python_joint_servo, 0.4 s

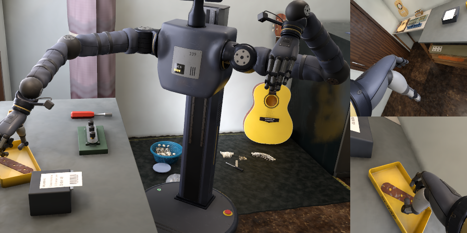R joints 90 35 -105 56 78 -45 36, 750 -307 49, 0 0 -100, 100 -9 0, 23, tips 16 20 106, 17 73 108, 6 44 73, -10 41 64, -22 40 56. L joints 19 90 30 118 96 -100 29, 374 410 346, 0 0 -100, -100 0 0, 96, tips 15 12 123, 21 -106 124, 4 -106 125, -13 -107 122, -28 -104 102. Torso joints 592. Camera 1607 669 740, -83 -39 -40, -45 89 6
right.servo_j([1.575, 0.607, -1.838, 0.971, 1.358, -0.790, 0.623])
right.gripper.move(0.023)
right.move_thumb(0.016, 0.020, 0.106)
right.move_index(0.017, 0.073, 0.108)
right.move_middle(0.006, 0.044, 0.073)
right.move_ring(-0.010, 0.041, 0.064)
right.move_little(-0.022, 0.040, 0.056)
left.servo_j([0.324, 1.579, 0.524, 2.061, 1.675, -1.745, 0.503])
left.gripper.move(0.096)
left.move_thumb(0.015, 0.012, 0.123)
left.move_index(0.021, -0.106, 0.124)
left.move_middle(0.004, -0.106, 0.125)
left.move_ring(-0.013, -0.107, 0.122)
left.move_little(-0.028, -0.104, 0.102)
torso.move(0.592)

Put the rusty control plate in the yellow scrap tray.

right.servo_j([1.672, 0.741, -1.770, 1.168, 1.424, -0.879, 0.450])
right.move_thumb(0.017, 0.020, 0.106)
right.move_middle(0.006, 0.044, 0.074)
right.move_ring(-0.010, 0.041, 0.065)
right.move_little(-0.021, 0.040, 0.059)
left.servo_j([0.325, 1.579, 0.525, 2.063, 1.675, -1.747, 0.504])
